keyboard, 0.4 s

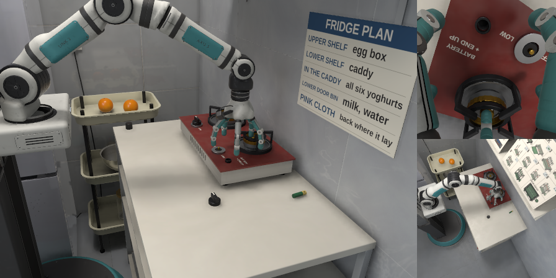R 107 497 1055, 0 100 0, 10 0 100, 145, tips 0 -81 147, 77 -25 147, 47 65 147, -48 65 147, -77 -25 147. Base. Camera 626, 1 42 91, 100 -2 0

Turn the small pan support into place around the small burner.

> a1 s1 x1
